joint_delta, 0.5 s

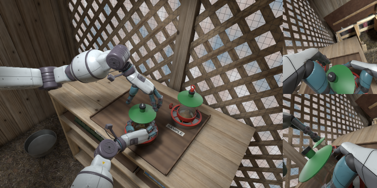R joints 50 16 -70 93 -21 -40 146, 718 237 104, 36 88 -31, 93 -38 0, 90, tips 21 5 153, 30 117 156, 6 114 154. L joints 52 42 -28 103 54 -82 5, 725 252 221, 0 1 -100, -89 46 0, 119, tips 21 14 152, 33 -126 155, 9 -130 154. Torso joints 554. Base. Camera 554 -372 823, 19 74 -64, 97 -24 2

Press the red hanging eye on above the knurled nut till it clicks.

R499499500498500501500485t498511500i500499500m500491499 L587588343499571600563500t500500501i501496499m500500500 B500500500
